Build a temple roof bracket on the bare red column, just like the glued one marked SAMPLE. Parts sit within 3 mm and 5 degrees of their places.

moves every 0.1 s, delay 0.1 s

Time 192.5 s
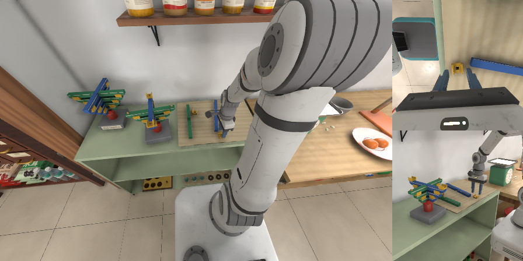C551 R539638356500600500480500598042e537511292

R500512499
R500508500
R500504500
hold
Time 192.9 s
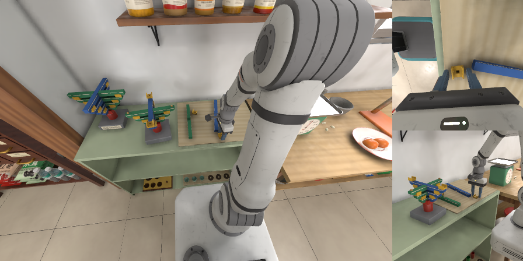C551 R539643356500600500480500598042e537513296

R500500500
R500500500500499500460
R500500500500499500460
R500500500500500500460
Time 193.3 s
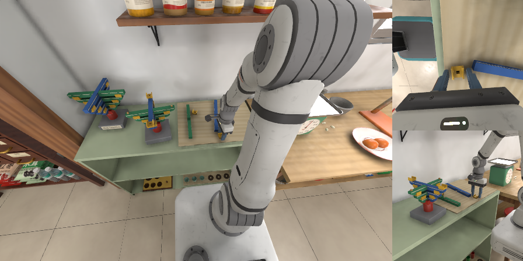C551 R539643355500600500479500598038e537513296

R500500500500500500467
hold
hold
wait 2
R500491500
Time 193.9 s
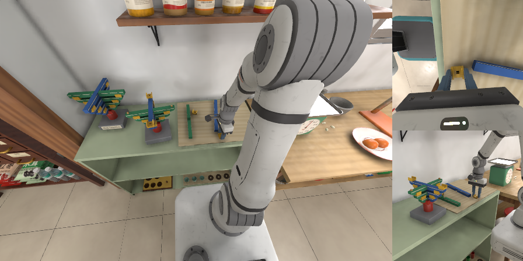C551 R539643355500600500479500598029e537513296

R499482501
R496469501
R491461502
R483456504
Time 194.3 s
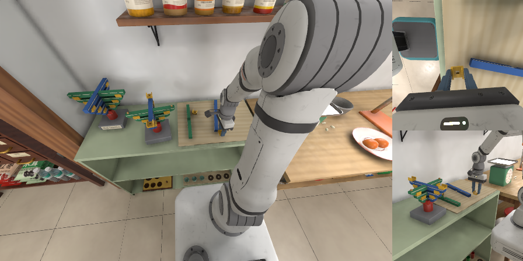C551 R538634356500600500479500598029e537511291

R475456506
R467459509
R463463510
R460467510500499501500
